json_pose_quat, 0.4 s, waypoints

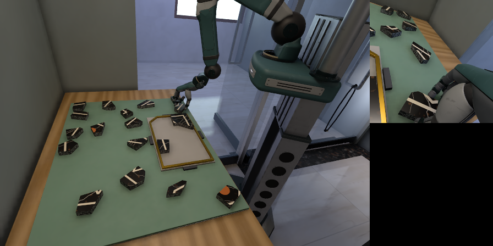R 432 22 35, 7 21 -97, 96 -30 0, 27, tips 15 17 124, 15 74 126, 6 43 74. Base. Camera 261 866 515, 13 -82 -56, -97 -23 11
{"arm": {"position": [0.432, 0.022, 0.035], "rotation": [0.067, -0.800, -0.590, -0.091], "gripper": 0.027, "thumb": [0.015, 0.017, 0.124], "index": [0.015, 0.074, 0.126], "middle": [0.006, 0.043, 0.074]}, "base": [0.000, 0.000, 0.000]}

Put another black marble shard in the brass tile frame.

{"arm": {"position": [0.433, 0.022, 0.048], "gripper": 0.009, "thumb": [0.016, 0.028, 0.122], "index": [0.016, 0.064, 0.123], "middle": [0.006, 0.043, 0.069]}}
